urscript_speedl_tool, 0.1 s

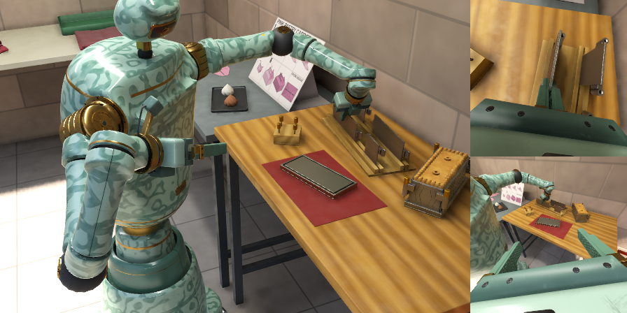R -92 466 848, 58 35 74, 82 -22 -53, 110. L 339 733 1517, -10 84 53, 98 0 19, 2. Base. Camera 799, -2 50 87, 100 4 0

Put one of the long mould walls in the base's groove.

speedl(in_tool([0.000, 0.000, 0.000, 0.00, 0.00, 0.00]), a=5) # right
rq_move(0) # right
speedl(in_tool([0.000, 0.000, 0.004, 0.02, 0.00, -0.02]), a=5) # left
rq_move(255) # left
set_base([0.000, 0.000, 0.00])
